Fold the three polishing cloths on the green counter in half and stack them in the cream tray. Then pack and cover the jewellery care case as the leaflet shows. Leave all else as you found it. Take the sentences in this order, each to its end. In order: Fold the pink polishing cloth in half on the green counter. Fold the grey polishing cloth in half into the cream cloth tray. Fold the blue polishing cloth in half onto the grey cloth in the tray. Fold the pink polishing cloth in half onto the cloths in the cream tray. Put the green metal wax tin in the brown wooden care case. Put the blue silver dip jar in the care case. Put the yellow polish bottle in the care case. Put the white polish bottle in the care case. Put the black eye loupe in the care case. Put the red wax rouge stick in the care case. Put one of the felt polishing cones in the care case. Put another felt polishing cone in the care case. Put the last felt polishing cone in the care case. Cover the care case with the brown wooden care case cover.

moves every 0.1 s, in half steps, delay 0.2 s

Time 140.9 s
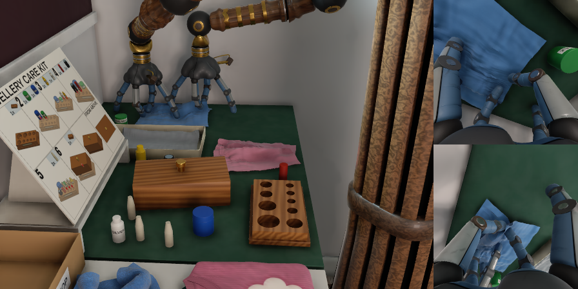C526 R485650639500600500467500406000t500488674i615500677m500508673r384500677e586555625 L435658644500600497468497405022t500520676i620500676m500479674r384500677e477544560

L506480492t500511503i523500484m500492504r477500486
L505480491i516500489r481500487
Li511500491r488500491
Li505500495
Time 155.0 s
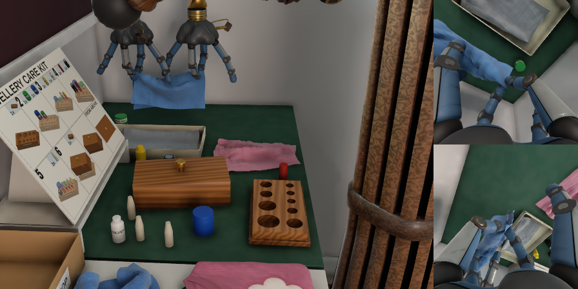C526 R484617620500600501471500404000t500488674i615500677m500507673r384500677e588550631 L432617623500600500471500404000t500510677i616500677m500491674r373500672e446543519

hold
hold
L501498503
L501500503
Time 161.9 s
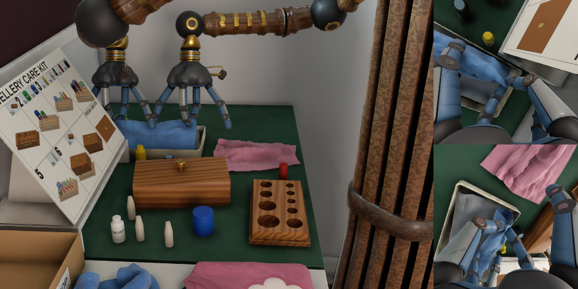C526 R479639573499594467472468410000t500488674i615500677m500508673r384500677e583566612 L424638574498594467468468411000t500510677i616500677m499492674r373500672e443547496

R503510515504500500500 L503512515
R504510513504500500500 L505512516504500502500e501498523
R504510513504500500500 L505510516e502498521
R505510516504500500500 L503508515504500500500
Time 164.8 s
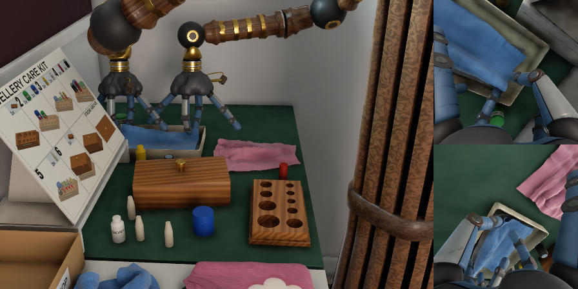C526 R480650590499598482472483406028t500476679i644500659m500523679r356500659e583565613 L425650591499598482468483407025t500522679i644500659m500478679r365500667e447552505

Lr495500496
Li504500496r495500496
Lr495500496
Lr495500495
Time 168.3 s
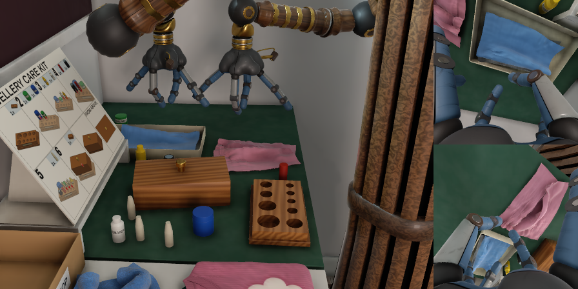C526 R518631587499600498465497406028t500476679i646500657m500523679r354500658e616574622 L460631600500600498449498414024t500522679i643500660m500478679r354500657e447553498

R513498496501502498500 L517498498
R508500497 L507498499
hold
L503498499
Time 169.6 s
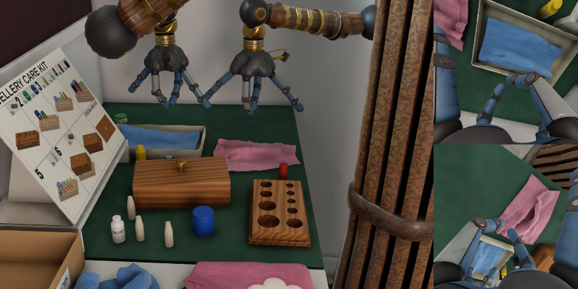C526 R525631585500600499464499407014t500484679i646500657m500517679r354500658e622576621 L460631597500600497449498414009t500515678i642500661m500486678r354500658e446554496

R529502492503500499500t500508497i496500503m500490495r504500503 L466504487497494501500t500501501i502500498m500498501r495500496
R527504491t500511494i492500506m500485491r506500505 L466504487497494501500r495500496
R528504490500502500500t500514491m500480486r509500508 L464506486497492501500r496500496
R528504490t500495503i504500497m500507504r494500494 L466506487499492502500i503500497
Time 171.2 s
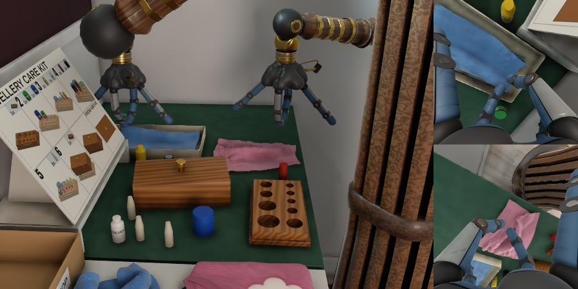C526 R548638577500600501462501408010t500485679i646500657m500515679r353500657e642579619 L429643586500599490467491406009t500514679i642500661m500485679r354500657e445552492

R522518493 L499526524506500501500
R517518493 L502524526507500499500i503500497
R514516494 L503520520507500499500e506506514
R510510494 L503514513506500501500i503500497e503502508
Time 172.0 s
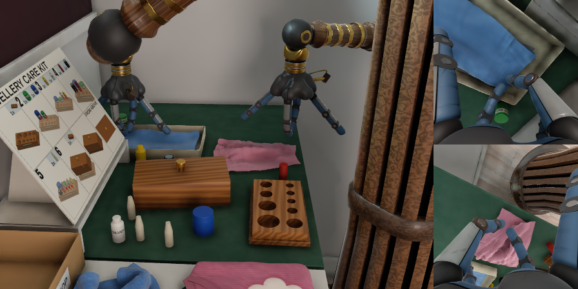C526 R554644574500600501462501408010t500485679i646500657m500515679r354500657e647579619 L428652593500600496468496405009t500514679i639500663m500485679r354500657e448556496

L503498499
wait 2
L503500499i506500495
hold
L503500499
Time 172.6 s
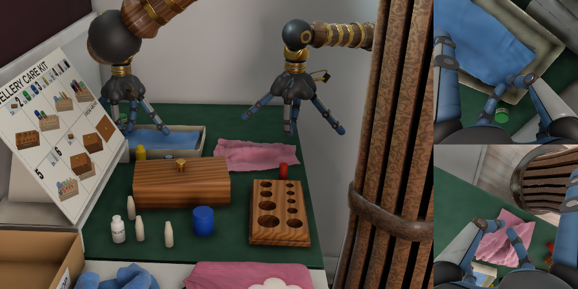C526 R554644574500600501462501408010t500485679i646500657m500515679r354500657e647579619 L428652593500600497468497405009t500514679i637500665m500485679r354500657e448556496

L503500499i505500496
L503500499i505500496
L503500499i505500496
Li504500496
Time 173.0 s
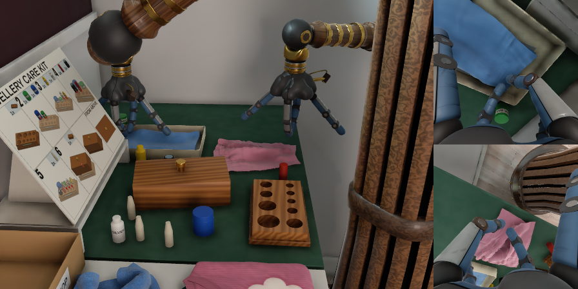C526 R554644574500600500462500408010t500485679i646500657m500515679r354500657e647579619 L428653593500600497468497405009t500514679i640500663m500485679r354500657e448556496

L503500499i503500497
hold
L503500499
hold
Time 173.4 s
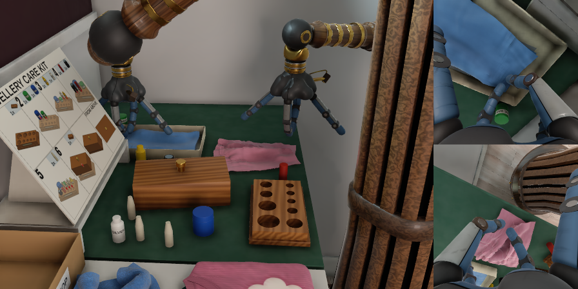C526 R554644574500600500462500408010t500485679i646500657m500515679r354500657e647579619 L428653593500600497468497405009t500514679i644500659m500485679r354500657e448556496

hold
hold
R503500499 L503488499
L503478499
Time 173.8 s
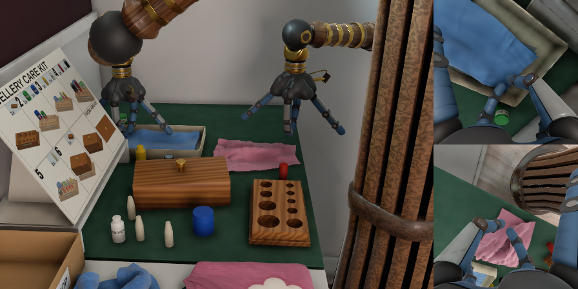C526 R554644574500600500462500408010t500485679i646500657m500515679r354500657e647579619 L428653593500600497468497405009t500514679i646500658m500485679r354500657e448556496

R503502499497500501500 L503466499503500499500
R503504499 L507456499504502500500
R503504499 L516450499502504501500
R502504496 L530450499502508501500
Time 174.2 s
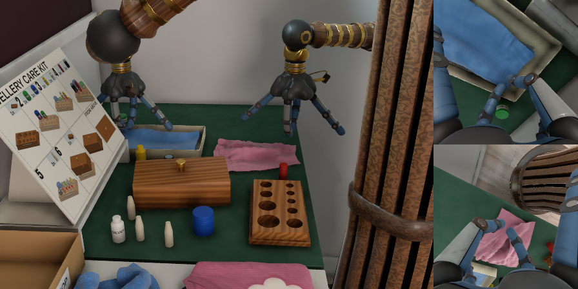C526 R554645574500600499462499408010t500485679i646500657m500515679r354500657e648579619 L428648593500600498468498405009t500514679i646500658m500485679r354500657e448556494

R503504499 L550456499503510499500e492490489
R503504499 L564462497501512498500
R503504499 L571472498501514498500
R503504499 L569484497500514500500
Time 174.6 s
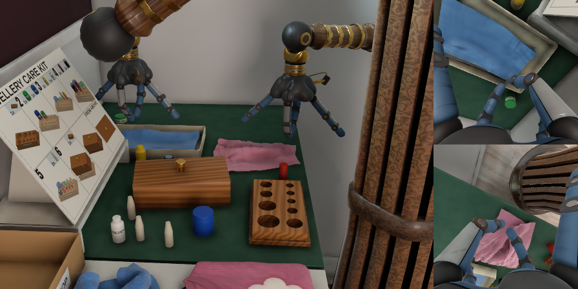C526 R554646574500600499462499408010t500485679i646500657m500515679r354500657e648579618 L436638593500600500462500408009t500514679i646500658m500485679r354500657e446553490

R502504501 L569494497498512499500
R502506501 L567498496498512499500
R503506499 L567498496500512500500
R503504499 L570498496501512498500e505506507
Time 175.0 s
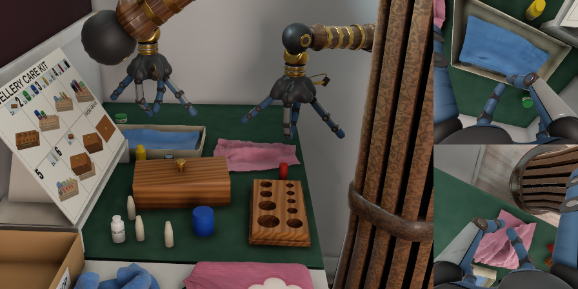C526 R553647574500600499462499408010t500485679i646500657m500515679r354500657e648579618 L451635592500600500453500412009t500514679i646500658m500485679r354500657e446555488

R503504499 L570498496501510498500
R503504499 L568498495500510500500
R502504501 L568498495498512499500
R502504501 L570500496498510499500
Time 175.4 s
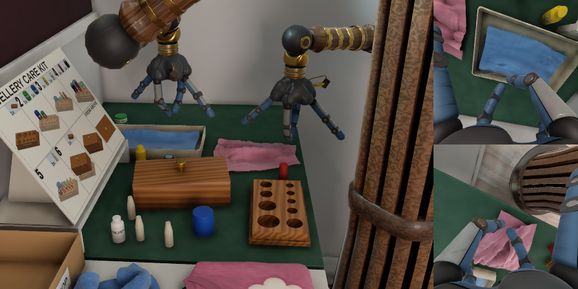C526 R554648574500600499462499408010t500485679i646500657m500515679r354500657e648579618 L465635592500600501445501416009t500514679i646500658m500485679r354500657e448557488

R502506501 L569500497500508500500
R503506499 L569500497500508500500
R503504499 L569504493500508500500
R503504499 L570510491500508500500
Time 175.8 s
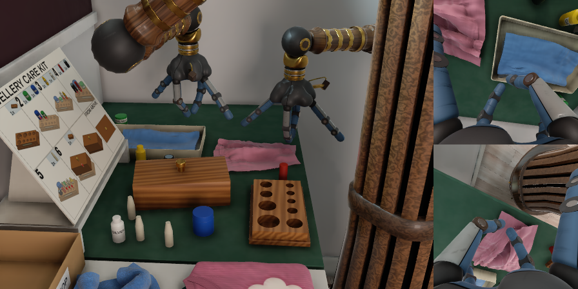C526 R553649574500600499462499408010t500485679i646500657m500515679r354500657e648579618 L478635591500600501440500420009t500514679i646500658m500485679r354500657e450560490

R503504499 L569518493498508499500
R502504501 L567524492498508499500e514514521
R502504501 L557530494500506500500
R502506501 L548534493
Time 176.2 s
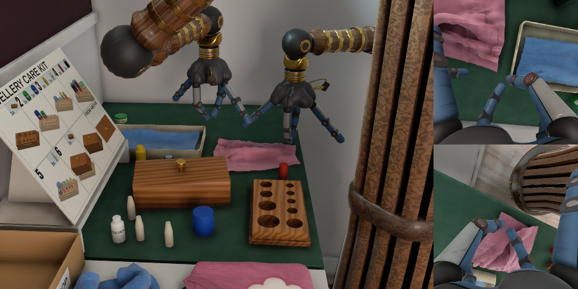C526 R554651574500600499462499408010t500485679i646500657m500515679r354500657e648579618 L495639589500600500434500425009t500514679i646500658m500485679r354500657e454563493

R501504498 L537538494
R501502498 L522540496
R501502498 L511532497
L505520498
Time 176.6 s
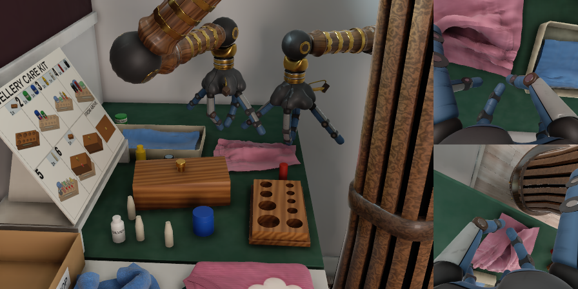C526 R554652575500600499462499408010t500485679i646500657m500515679r354500657e648579618 L504647589500600500433500426009t500514679i646500658m500485679r354500657e457567496

L503508499
L501502498
hold
hold
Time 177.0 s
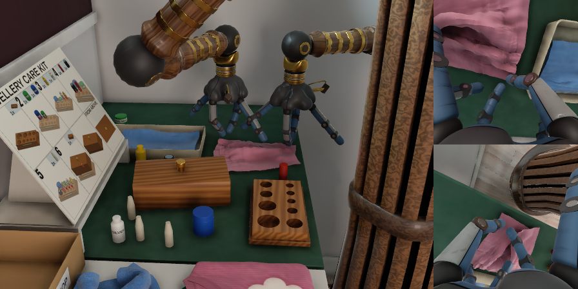C526 R554652575500600499462499408010t500485679i646500657m500515679r354500657e648580618 L505651588500600500433500426009t500514679i646500658m500485679r354500657e459569496

hold
hold
hold
L500500500
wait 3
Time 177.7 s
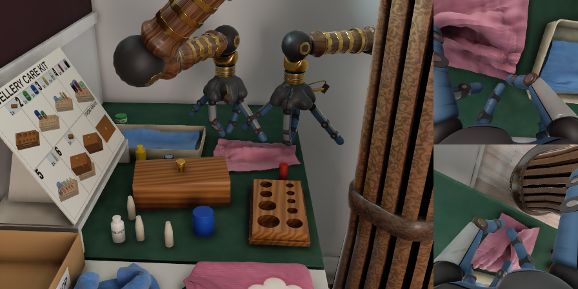C526 R554652575500600499462499408010t500485679i646500657m500515679r354500657e648580618 L505651588500600500433500426009t500514679i646500658m500485679r354500657e459569496

R503504499 L503504499
R503508499 L501508498
R500510500 L502512496500502500500
R501512498503500499500 L502514496
R501512498 L501514498
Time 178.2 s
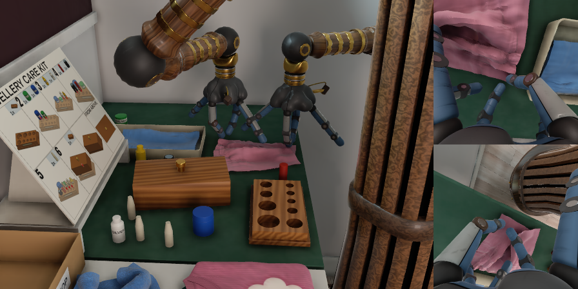C526 R554653575500600499462499408010t500485679i646500657m500515679r354500657e649580618 L505652588500600500433500426009t500514679i646500658m500485679r354500657e459569496

R501508498 L501512498
hold
hold
hold
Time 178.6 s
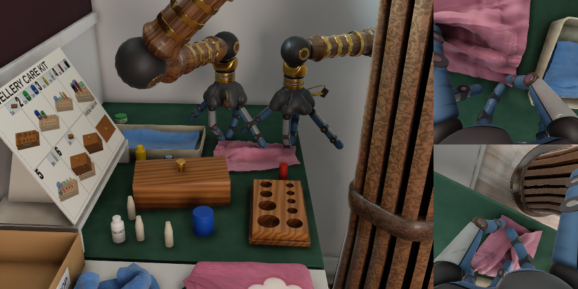C526 R554656575500600500462501408010t500485679i646500657m500515679r354500657e648580617 L505656588500600500432500426009t500514679i646500658m500485679r354500657e460570495

R503500499
R503502499 L503500499
L503502499
L501504498
R501500498
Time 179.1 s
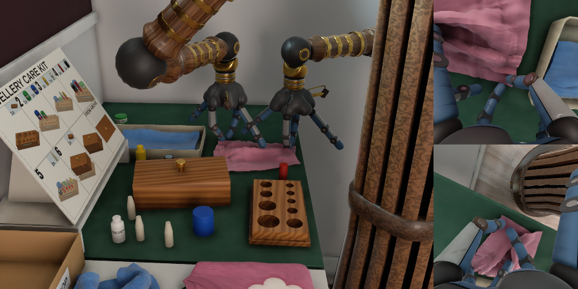C526 R554656575500600500462500408010t500485679i646500657m500515679r354500657e648580617 L505656588500600500432500426009t500514679i646500658m500485679r354500657e460570495

L503502499
R501502498 L503502499
L501502498
hold
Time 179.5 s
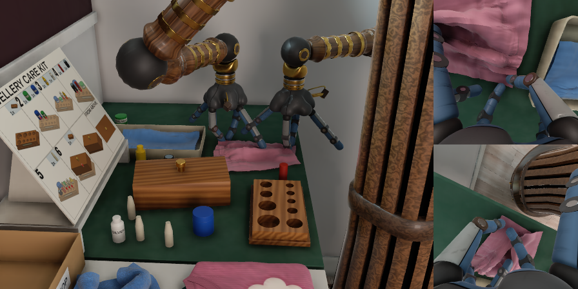C526 R554656575500600500462500408010t500485679i646500657m500515679r354500657e648580617 L505657588500600500432500426009t500514679i646500658m500485679r354500657e460570495

R500502500 Lt500501500
L502502501
R503502499
hold
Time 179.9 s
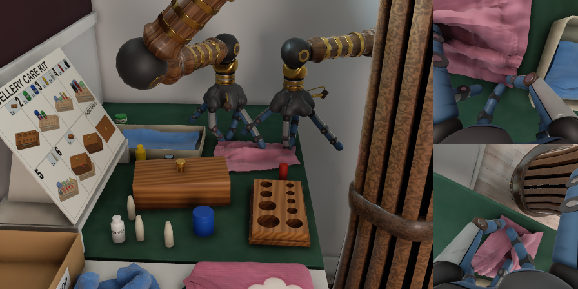C526 R553657575500600500462500408010t500485679i646500657m500515679r354500657e648580617 L505657588500600500432500426009t500514679i646500658m500485679r354500657e460570495

Lm500500501
hold
Rm500501501 L501502498
Lt500500501m500499501
R502502501 L500502500
R503502504 L501502503
R503502511 L501502507
R503502520m499501501 L501502512m500498500
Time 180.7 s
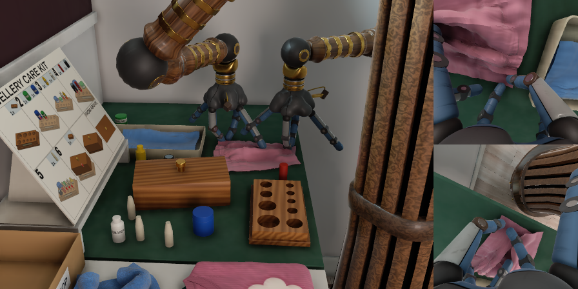C526 R553657575500600500462500408009t500485679i646500657m500514679r354500657e648580617 L505657588500600500432500426009t500515679i646500658m500486679r354500657e460570496

R504504527 L500502518
R504504531m498497499 L501504521
R504506536502502501500m496494498 L502502521503500499500
R504504536m496492497 L501502523t500499499m500501500
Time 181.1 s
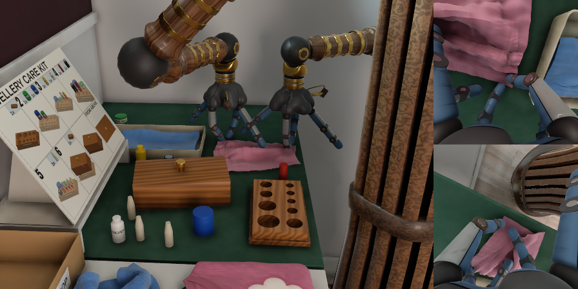C526 R554656577500600499462499407015t500485679i646500657m502520681r354500657e649579619 L505657590500600500432500426010t500515679i646500658m500485679r354500657e461570498

R504504536m495492497 L501502523
R504502531m497494497 L501502523
R504500531 L501502521
R504500527m500497498 L502500519
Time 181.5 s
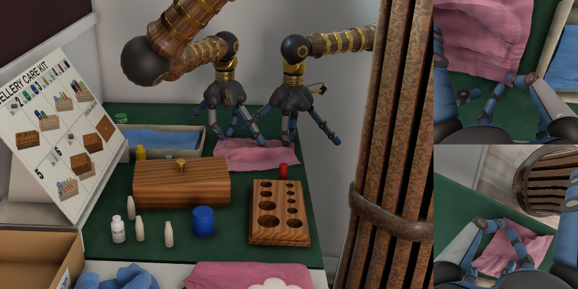C526 R554657584499600499462499408011t500485679i646500657m500516680r354500657e651577621 L505657595500600500432500426010t500515679i646500658m500485679r354500657e462571502

R502500526m502501500 L502500521
R501500528m502503501 L502502521
R501500528 L501502521
R501502528m501502501 L500502522
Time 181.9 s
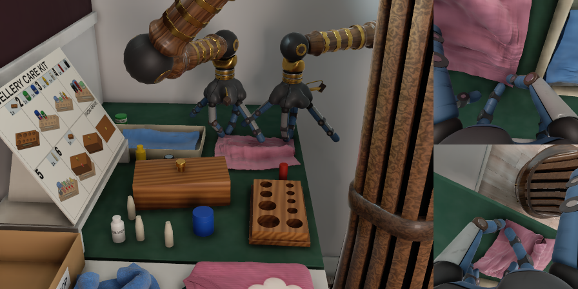C526 R554657591500600500462500408006t500485679i646500657m498512677r354500657e653575623 L505657600500600500432500426010t500515679i646500658m500485679r354500657e463571506

R503504529 L500502522502498501500t500499500
R504504531 L501502521
R505504534 L501502521
R504504536m497495498 L500502522
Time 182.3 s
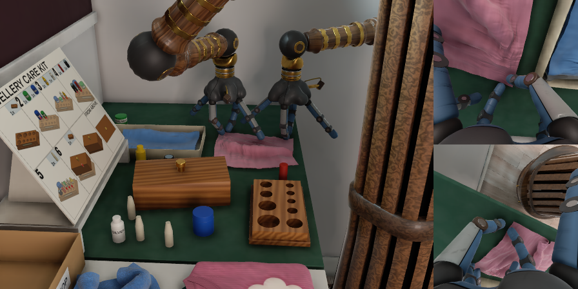C526 R554657596499600499462499408013t500485679i646500657m502518680r354500657e654573625 L505657604500600500433500426010t500515679i646500658m500485679r354500657e464570510

R503504533m496494498 L501502523501498498500t500499499
R502504530m496494498 L501502523
R502502530m496494498 L501502521
R502502530 L501500521t500499500
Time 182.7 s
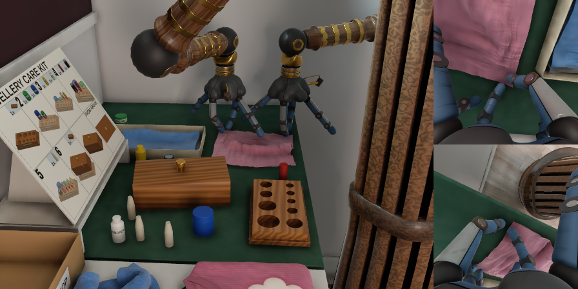C526 R555657603499600499462499408013t500485679i646500657m502517680r354500657e655571627 L505657609500600500434500425010t500515679i646500658m500485679r354500657e465570514

R504502527 L501500521502498501500
R503500524 L502500517t500499500
R502500517m500499500 L503502513
R500500509m501500500 L500502509
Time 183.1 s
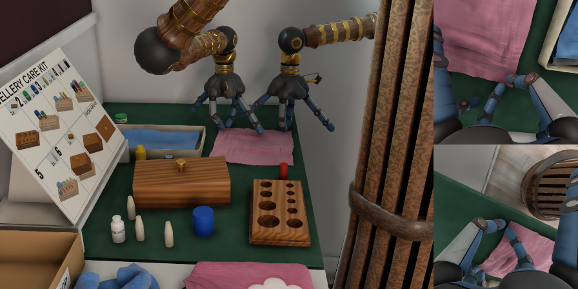C526 R555657609500600500462500408007t500486679i646500657m498512678r354500657e656569629 L505657614500600500434500425009t500515679i646500658m500486679r354500657e467569518

R500502504m501501500
R501502503 L501502503
hold
Rm501501500
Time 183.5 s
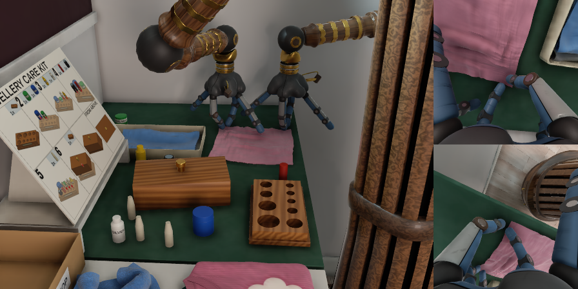C526 R555657612499600500461500408008t500485679i646500657m499513678r354500657e656568629 L505657615500600500435500424009t500514679i646500658m500486679r354500657e467569520

hold
Rm501501501e498510490
Re503528472
Re506538458
Re506540454
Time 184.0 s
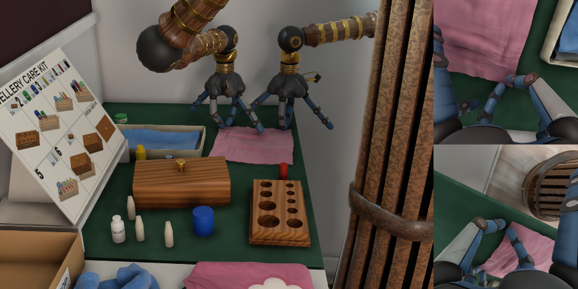C526 R555657612499600500461500408009t500486679i646500657m500514678r354500657e657569629 L505657616500600500435500424009t500514679i646500658m500486679r354500657e467569520

Rm501501501e503540450
Re502540449 Lt500500501
Re499536454
Rm501502501
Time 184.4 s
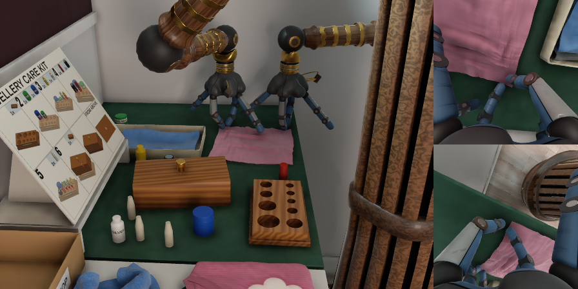C526 R555657612499600500462499408009t500485679i646500657m499514679r354500657e659577619 L505657616500600500435500424009t500514679i646500658m500486679r354500657e467569520

hold
Lt500501500
hold
hold
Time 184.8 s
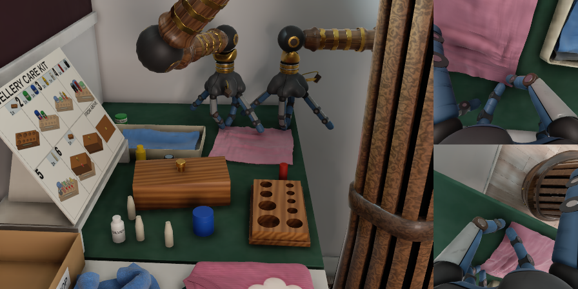C526 R555657612499600500462499408009t500485679i646500657m500514679r354500657e660581613 L505657616500600500434500424009t500514679i646500658m500486679r354500657e467569520

Lt500501500
R501502498503500499500m502503501 L501502498503498499500
R501502498505500498500 L501502498504498500500
R502502496510500498500 L501502498509500500500
R502500496512500499500 L500502500509500500500
R501500498510500498500 L499504502
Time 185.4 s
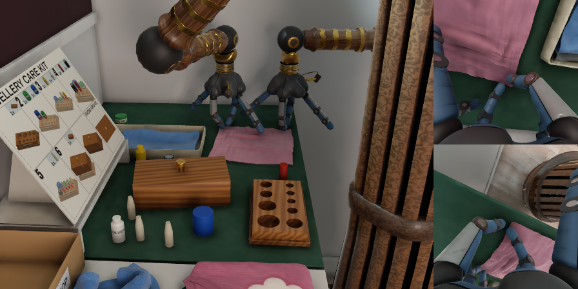C526 R555657613500600502461502408010t500485679i646500657m500515678r354500657e659581613 L505657616500600502435501424010t500515679i646500658m500486679r354500657e467569519

R501502503508498497500 L500502509503498499500
R500502509 L500502518
R502502519 L501502523
R503502533m500500501 L501502530t500499500
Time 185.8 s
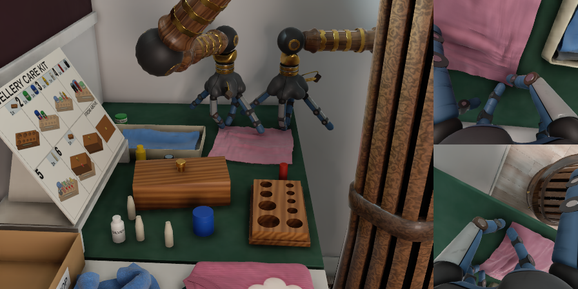C526 R555657613501600509462508408011t500485679i646500657m501516679r354500657e658581614 L505657617500600505436504423010t500515679i646500658m500486679r354500657e467570518

R504502540m498498500 L502500530503498499500
R502502539m497497500 L503500529
R501502537m496495499 L502500526502498501500
R502500535m495495499 L501500523
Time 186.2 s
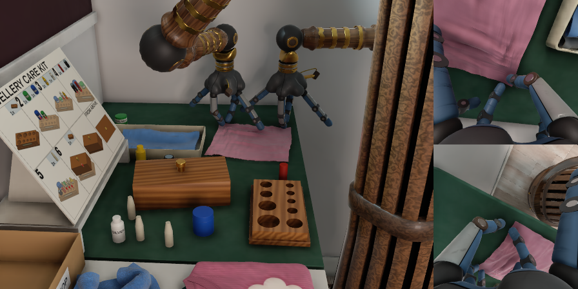C526 R555656619501600508462508408014t500485679i646500657m503519680r354500657e658580616 L505657623501600505437504423010t500515679i646500658m500486679r354500657e469569522

R501500532m496495498 L501500523
R502498530m497496498 L501500523503498499500
R501498528m500499499 L501500523
R501498528m501501500 L502500521500498500500t500499499
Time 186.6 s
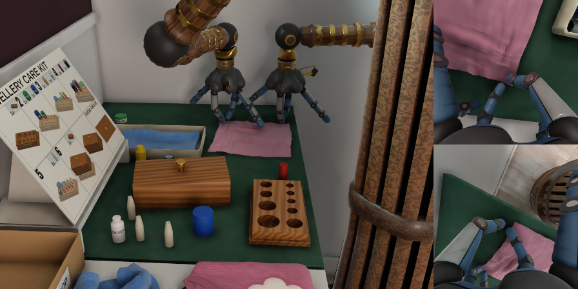C526 R555656626501600509462508408010t500485679i646500657m499515680r354500657e658578618 L505657628500600505437504422010t500515679i646500658m500486679r354500657e470568528

R501500528 L502500521500498500500
R502502526 L502500519
R502502519 L502500514503498499500t500499500
R502500510 L502500510
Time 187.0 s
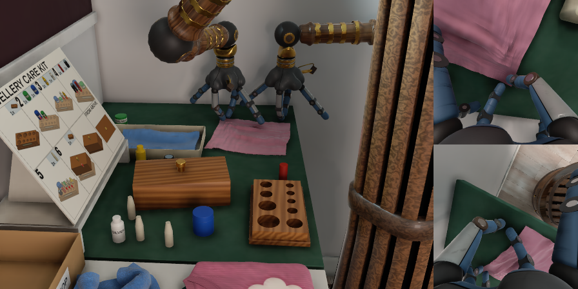C526 R555656633501600509462509408009t500485679i646500657m499514679r354500657e658576620 L506657634500600505439504421009t500514678i646500658m500486679r354500657e472567532

R502500505
L500502500
hold
Rm500501500
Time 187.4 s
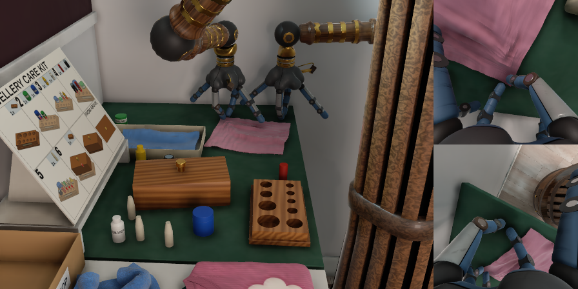C526 R555657636501600509462509408010t500485679i646500657m500514679r354500657e658575621 L506657636501600505440505420009t500514679i646500658m500486679r354500657e473566534

hold
Rt500495500m500506500 L500500500t500506500m500495500
R499494497t500490500m501513500 L500496500t500513500m500489500
R499482497497502501500t500485500m501521500 L501490498500500500500t500520500m500484500
R499470497495502502500t500483500m500520500 L499478497497500501500t500524499m500482500
R500466496495500502500t500482500m500518500 L500472496497498501500t500518500m500481500
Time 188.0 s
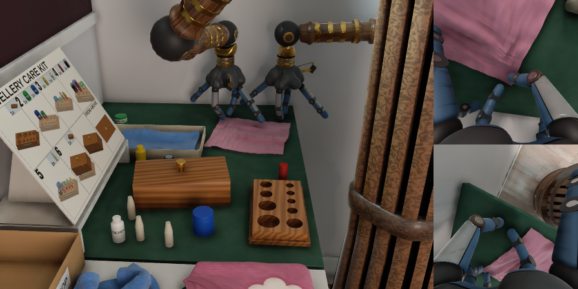C526 R555656636501600509462508408024t500478679i646500657m500522678r354500657e658575621 L506656636501600506440505421023t500522678i646500658m500480679r354500657e473566534

R498468490495500502500t500482500m500516501 L500470496t500514500m500481500
R498470483496502500500t500486500m500513501 L499470493497496501500t500512501m500482500
R494472472496502500500 L497470487t500508501
R492474462496502500500 L497474480496496500500
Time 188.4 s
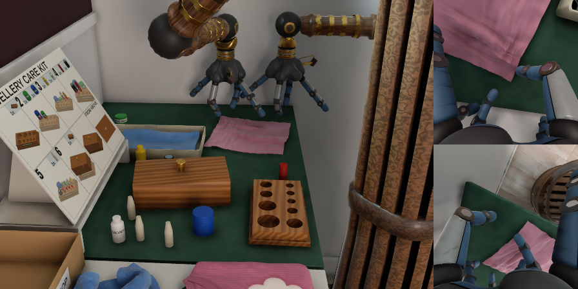C526 R555649635500600504461504408068t500456679i646500657m500544679r354500657e659574622 L506651636500600504441503420068t500546678i646500658m500458678r354500657e472565535

R494476454496502500500 L494474472496494500500t500501500
R495480448496502500500 L491476469498494499500
R494486447 L491480466498494499500e484498478
R494490450498502499500 L493486465497494501500
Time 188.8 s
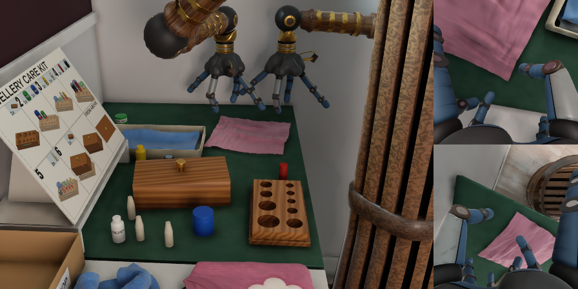C526 R554644626500600501459501409080t500451679i646500657m500550679r354500657e658575621 L505645631500600502444501417083t500552679i646500658m500448678r354500657e470564533

R495494453 L494492468497494501500
R494498454500502500500 L494496468498494499500
R495500457500502500500 L493498470498494499500
R496500455 L491500469497494501500
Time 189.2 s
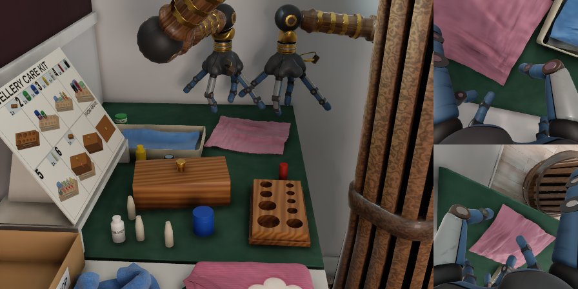C526 R553642617500600500458500409080t500451679i646500657m500550679r354500657e657578618 L503642625500600501447500415083t500552679i646500658m500448678r354500657e467565527

R494498454 L494500468497494501500
R494500454 L495498466498494499500
R496500455500502500500 L493498465500494500500
R496498455 L495500466500494500500
